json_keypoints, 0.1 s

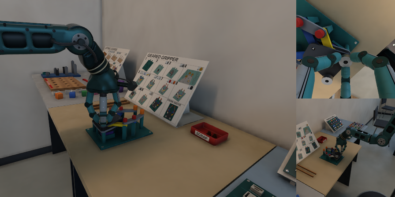R 491 25 84, -1 0 -100, -98 -20 1, 21, tips 0 -19 152, 16 9 151, -16 9 152. Base. Camera 333 -452 318, 53 79 -31, 84 -53 7
{"arm": {"points": [491.4, 24.9, 203.9, 510.5, 29.4, 83.8, 470.6, 21.3, 84.1], "thumb": [0.0, -18.6, 152.1], "index": [16.2, 9.3, 151.3], "middle": [-16.1, 9.3, 151.8]}, "base": [0.0, 0.0, 0.000]}

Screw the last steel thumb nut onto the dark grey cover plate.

{"arm": {"points": [491.5, 23.9, 205.9, 504.0, 27.2, 85.8, 477.2, 21.5, 86.0], "thumb": [0.0, -17.6, 152.1], "index": [15.2, 9.3, 151.3], "middle": [-15.1, 9.3, 151.8]}, "base": [0.1, 0.0, 0.000]}
